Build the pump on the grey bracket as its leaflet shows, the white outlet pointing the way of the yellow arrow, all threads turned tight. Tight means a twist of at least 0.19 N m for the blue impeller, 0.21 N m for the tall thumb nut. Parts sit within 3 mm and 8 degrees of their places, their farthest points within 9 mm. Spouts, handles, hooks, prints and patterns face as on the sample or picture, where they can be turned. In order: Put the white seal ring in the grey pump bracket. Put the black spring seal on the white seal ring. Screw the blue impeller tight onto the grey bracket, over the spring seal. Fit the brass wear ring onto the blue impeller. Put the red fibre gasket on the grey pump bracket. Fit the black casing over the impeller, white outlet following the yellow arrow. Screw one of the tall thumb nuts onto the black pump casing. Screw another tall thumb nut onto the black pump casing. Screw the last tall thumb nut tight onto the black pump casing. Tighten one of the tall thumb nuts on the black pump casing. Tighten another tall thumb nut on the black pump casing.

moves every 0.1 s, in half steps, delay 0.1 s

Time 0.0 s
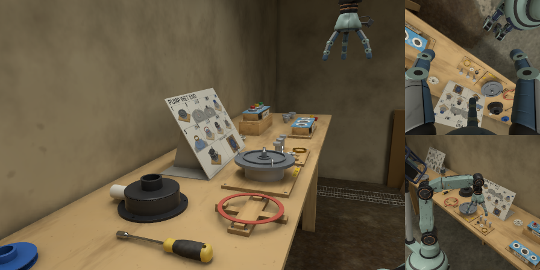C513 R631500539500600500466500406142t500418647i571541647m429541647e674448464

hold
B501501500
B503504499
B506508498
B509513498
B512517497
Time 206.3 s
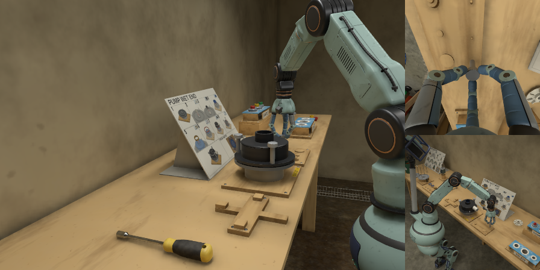C513 R577575551500600501444500583025t500480647i518510647m482511646e586472474

Rt500501499i498499499m502499499
Rt500505498i493496497m506497497
Rt500507497i491495495m509495496
Rt500508497i490495495m509495496
Ri490494495m510494495
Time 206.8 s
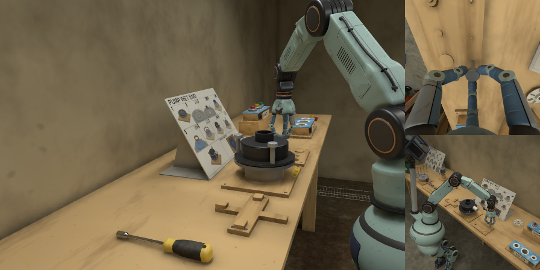C513 R577576551500600501444500583023t500481646i517510646m482510646e586472474

Rt500508497
hold
hold
R500492500
R500484500
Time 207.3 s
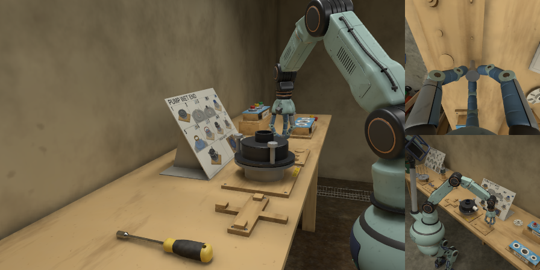C513 R577576551500600501444500583023t500481646i517509646m482510646e586472474

R500470500
R500456500500494500500
R500436500500466500500
R501422498500436500500
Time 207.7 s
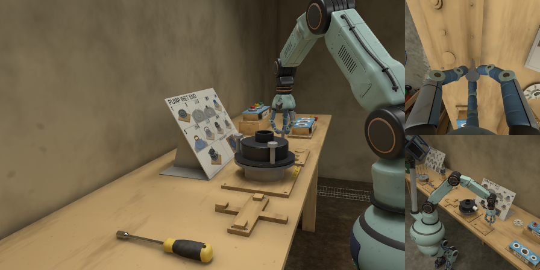C513 R577569551500600501443500582023t500481646i517509646m482510646e587470472

R500414496500422500500
R496414488498418499500
R491424468498414499500t500507497i490496496m509495496
R486440449500414500500
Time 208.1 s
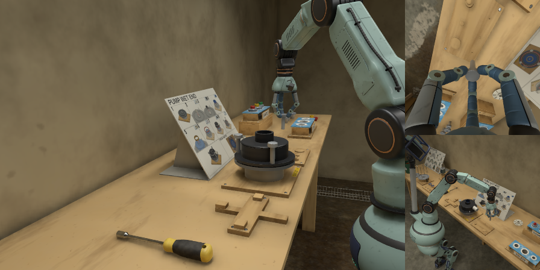C513 R577552550500600500409500541023t500481646i517509646m482510646e588466466

R482462432500416500500
R478480420500414500500
R477494418500416500500
R478498416500416500500
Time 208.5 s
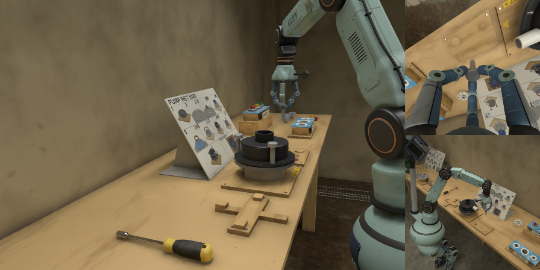C513 R573543536499600501402500478023t500481646i517510646m482510646e588458452

R476500415498416499500
R477500418499416497500
R478500416500414500500
R476498415500414500500
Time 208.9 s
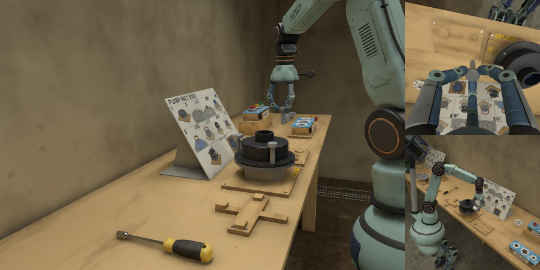C513 R569542518500600500434500425023t500481646i517510646m482510646e589452437

R476498415498416499500
R478502420498418499500
R482514437500428500500
R489524457500444500500
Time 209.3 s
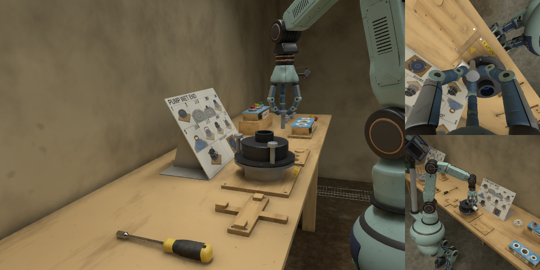C513 R564542499500600500492500400023t500481646i517510646m482510646e593449423

R494530478497464501500
R498528495497484501500
R499518502
hold
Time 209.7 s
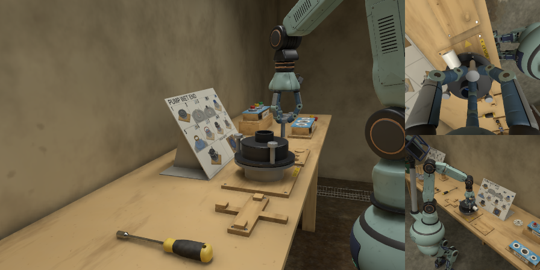C513 R562548493500600500521500402023t500481646i517510646m482510646e594449421

R501500498500500500500
hold
hold
hold
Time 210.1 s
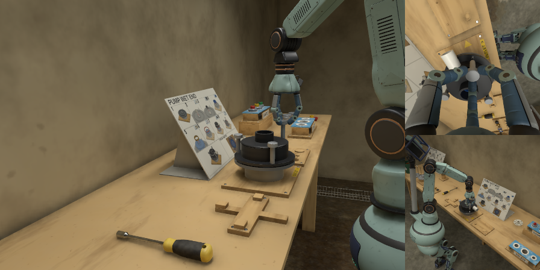C513 R562549493500600500522500402023t500481646i517510646m482510646e594449421

hold
R500502500
R498506499
R498510499
R498510499
R500510500
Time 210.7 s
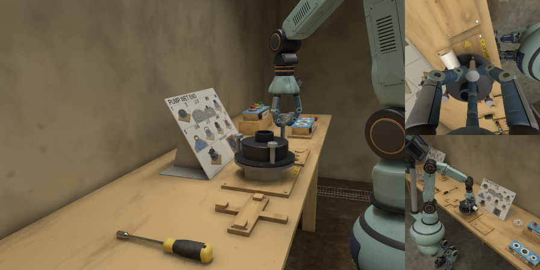C513 R562551493500600499522500402023t500481646i517510646m482510646e593449422

R501510498
R500510500
R500510500
R500510500
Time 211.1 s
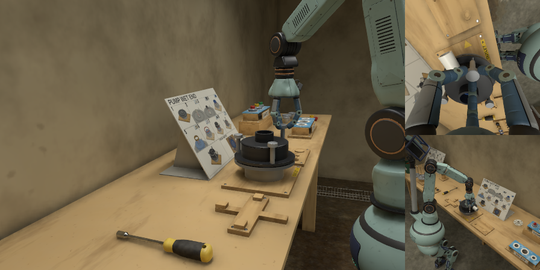C513 R562553493500600500522500402023t500481646i517510646m482510646e593449423

R500510500
R500510500
R500510500
R500510500
